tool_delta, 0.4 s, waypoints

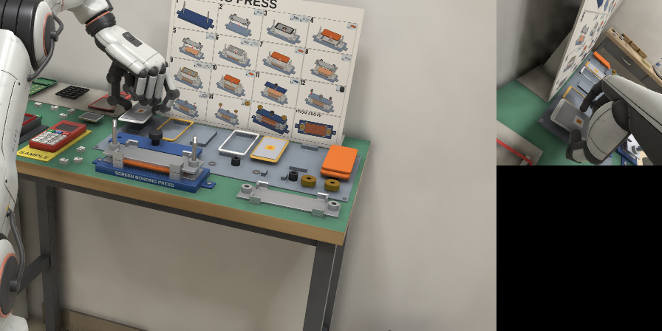R -192 489 1253, 0 100 -1, 98 -1 -21, 27, tips 23 34 156, 23 100 158, 9 64 91, -14 60 81, -31 59 74. Base. Camera 523, 4 43 90, 100 -9 0

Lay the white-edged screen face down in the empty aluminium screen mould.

R477512455500500468497t500502499i500498499m500499502r500499503l501499501 B500500500
